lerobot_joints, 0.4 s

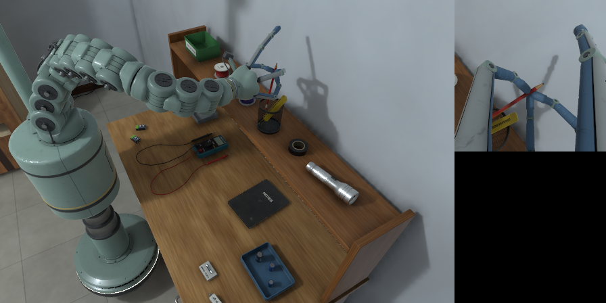R joints 27 15 20 15 63 20 -14, 694 -331 1323, 96 23 -14, 22 -97 -7, 5, tips 0 -9 166, 118 -38 181, 5 7 165, -5 7 165, -118 -38 181. Torso joints 218. Camera 140 -1009 1861, 33 61 -72, 88 -48 0
{"j1.pos": 27.3, "j2.pos": 15.2, "j3.pos": 19.9, "j4.pos": 14.8, "j5.pos": 63.3, "j6.pos": 20.0, "j7.pos": -14.1, "grip.pos": 3, "thumb_x.pos": 0.0, "thumb_y.pos": -9.4, "thumb_z.pos": 165.9, "index_x.pos": 118.2, "index_y.pos": -38.4, "index_z.pos": 181.1, "middle_x.pos": 4.9, "middle_y.pos": 6.8, "middle_z.pos": 165.4, "ring_x.pos": -5.3, "ring_y.pos": 7.3, "ring_z.pos": 165.4, "little_x.pos": -118.4, "little_y.pos": -38.5, "little_z.pos": 180.9, "t1.pos": 217.9}

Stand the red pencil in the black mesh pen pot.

{"j1.pos": 24.6, "j2.pos": 16.0, "j3.pos": 22.9, "j4.pos": 15.5, "j5.pos": 63.2, "j6.pos": 19.6, "j7.pos": -21.4, "grip.pos": 0, "thumb_x.pos": 0.0, "thumb_y.pos": -8.2, "thumb_z.pos": 165.3, "index_x.pos": 118.2, "index_y.pos": -38.4, "index_z.pos": 181.0, "middle_x.pos": 3.0, "middle_y.pos": 4.8, "middle_z.pos": 164.1, "ring_x.pos": -3.8, "ring_y.pos": 5.3, "ring_z.pos": 163.8, "little_x.pos": -118.5, "little_y.pos": -38.4, "little_z.pos": 180.8, "t1.pos": 217.9}
